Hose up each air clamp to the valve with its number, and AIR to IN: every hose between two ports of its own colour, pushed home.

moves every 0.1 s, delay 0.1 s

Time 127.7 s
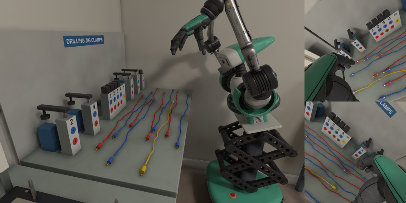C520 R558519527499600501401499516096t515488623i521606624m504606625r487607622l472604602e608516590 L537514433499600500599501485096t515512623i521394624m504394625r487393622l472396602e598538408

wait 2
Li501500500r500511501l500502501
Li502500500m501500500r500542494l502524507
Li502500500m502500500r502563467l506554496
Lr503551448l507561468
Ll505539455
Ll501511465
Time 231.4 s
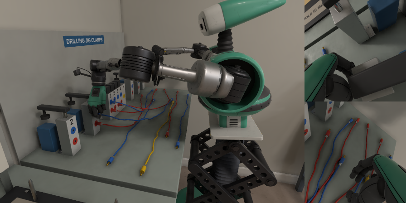C520 R505574534487596477524526594025t515527624i524567625m506566625r490540566l478539560e577526565 L436585442501592539511461591007t512463623i528441627m505441626r490457556l478459551e489520381

L492498502500496500500
L498500500499496499500
L502501499499496498500
L503501499499495497500
L503501500
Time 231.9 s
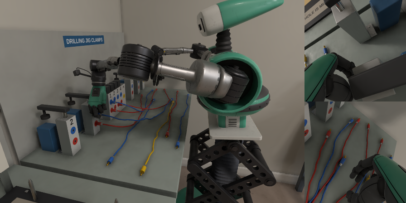C520 R504574535487596476524526593025t515527624i524567625m506566625r490540566l478539560e577526565 L437585442501592538505462592007t512464624i528442627m506442626r490457556l478459551e489519381

hold
hold
Lt507465483i491522491m498520490
Lt505480492i493512495m499510495r500501502l500501501
Lt503500499i497498498m499497498r500502507l501502506
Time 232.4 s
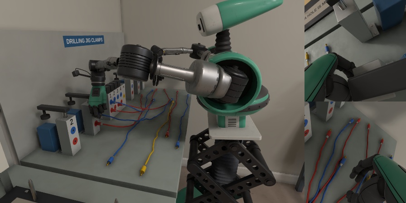C520 R503575535487596476524526594025t515527624i524567625m506566625r490540566l478539560e577526565 L437585442501592538502462592007t513464624i527442627m507442626r490457556l478459551e489519381

Lt503509500i501489499m500492499r500503508l500502505
Lt502509501i500491499m500491500
Lt501509501i499493500r500501503l500500502
Lt500503500i499499499m500498500r500500502
Li499501500l501500502
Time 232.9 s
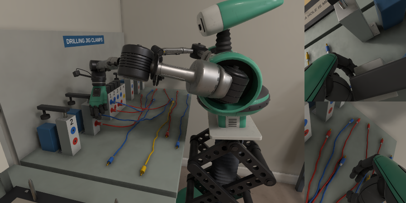C520 R504574535487596476524526594025t515527624i524567625m506566625r490540566l478539560e577526565 L438585442501593538502462593026t515473624i524432626m506433625r490460564l478461556e489519381

Lt500499500m500501500
Ll500500502
L501496499
L503490499l500500501
L509483498500499500500
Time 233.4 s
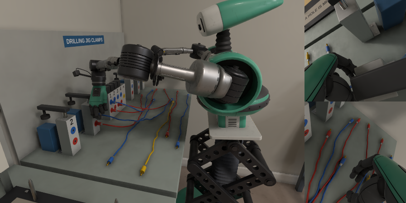C520 R504574535487596476524526594025t515527624i524567625m506566625r490540566l478539560e577526565 L438584442501593538502462593025t515473624i523433626m506433625r490460566l478461559e489519381

L517479495
L526480492
L535486490
L540490489
L542492489
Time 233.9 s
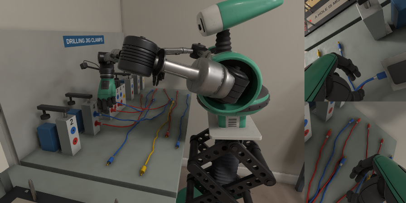C520 R504574535487596476524526594025t515527624i524567625m506566625r490540566l478539560e577526565 L450576438500593538502462593025t515473624i523433626m506433625r490460566l478461559e491513373

L535494491
L519498495
hold
hold
hold
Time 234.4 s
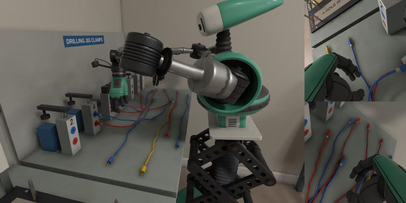C520 R504574535487596476524526594025t515527624i524567625m506566625r490540566l478539560e577526565 L462574436500593538502462593025t515473624i523433626m506433625r490460566l478461559e494511364

L512503502497493499500
L524506504495485498500
L529509506494482497500
L528509507494481497500e498496515
L528509507494481497500
